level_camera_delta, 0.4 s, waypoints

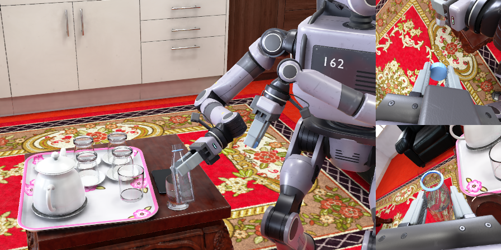R -18 747 1381, -75 42 -51, -34 42 84, 47. L 175 643 1348, -43 89 -16, 41 35 84, 32. Camera 908, 0 41 91, 100 -1 0

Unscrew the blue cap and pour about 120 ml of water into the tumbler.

R464501515489521476495 L500500500500500500490
